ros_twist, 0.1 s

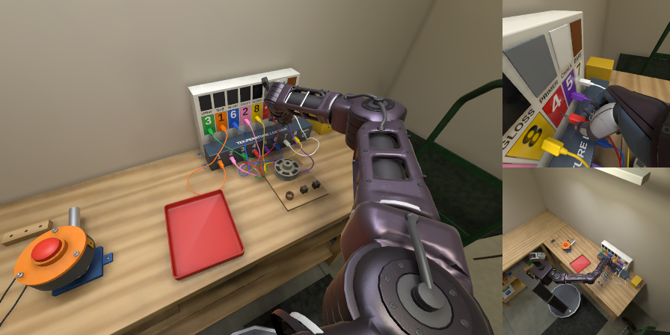R 594 -495 131, 61 5 -79, -18 -96 -20, 2, tips 15 28 104, 15 48 106, 6 38 53, -9 36 47, -18 35 43. Base. Head -37 46. Camera 115 -26 552, 55 -43 -71, -60 -80 1

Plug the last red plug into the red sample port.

twist: {linear: {x: 0.010, y: -0.003, z: -0.002}, angular: {x: 0.03, y: 0.08, z: -0.07}}
gripper: {position: 0.000}
thumb: {thumb_x: 0.000, thumb_y: 0.000, thumb_z: 0.000}
index: {index_x: 0.000, index_y: 0.000, index_z: 0.000}
middle: {middle_x: 0.000, middle_y: 0.000, middle_z: 0.000}
ring: {ring_x: 0.000, ring_y: 0.000, ring_z: 0.000}
little: {little_x: 0.000, little_y: 0.000, little_z: 0.000}
cmd_vel: {linear: {x: 0.000, y: 0.000}, angular: {z: 0.00}}
head: {pan: 0.00, tilt: 0.00}
